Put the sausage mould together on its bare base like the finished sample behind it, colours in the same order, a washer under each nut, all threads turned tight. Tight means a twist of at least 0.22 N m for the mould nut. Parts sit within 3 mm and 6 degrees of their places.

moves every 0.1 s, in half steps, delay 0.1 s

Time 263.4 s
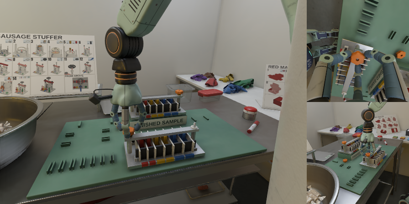C520 R479564354499600500486500599039t500473647i524514646m476514647e531443312

R500500500500382500500
R500500500500382500500
R500500500500382500500
R500500500500384500500
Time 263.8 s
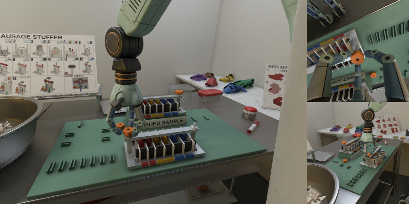C520 R479564354499600500414499551039t500473647i524514646m476514647e531443312

R500500500501382498500
R500500500501382498500
R500500500500382500500
R500500500500382500500
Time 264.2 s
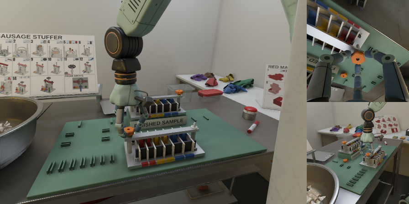C520 R479564354500600500406500465039t500473647i524514646m476514647e530443312

R500500500500382500500
R500500500500384500500
R500500500500384500500
R500500500500382500500
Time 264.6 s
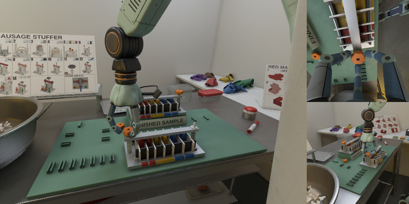C520 R479564354499600500468500405039t500473647i524514646m476514647e531443312

R500500500500382500500
R500500500500392500500
R500500500502432501500
R500500500502476501500
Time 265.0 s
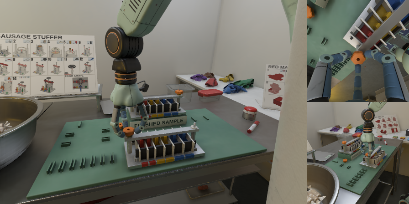C520 R479564354499600500552500415039t500473647i524514646m476514647e530443312

hold
hold
Rt500506500i496498500m505497500
hold
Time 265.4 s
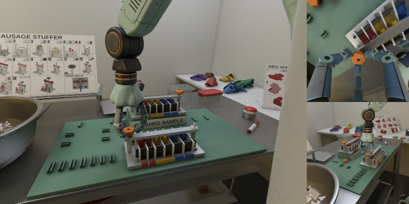C520 R479564354499600501561501421039t500473647i524514646m476514647e531443312

Rt500506500i496497500m505497500
R500500500500510500500t500502499i499499499m502498499
R500502500500550500500t500505497i494496497m507496496
R500502500500592500500t500509496i488494495m512492494
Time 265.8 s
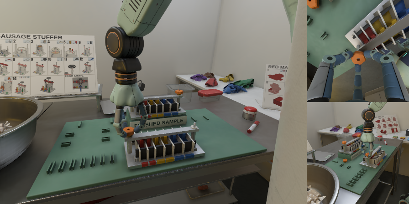C520 R479564354499600501554501416032t500477647i522512647m479512647e531443312

R500500500498612499500t500511495i485493494m514491493
R500500500498618499500
R500500500500618500500
R500500500502618501500
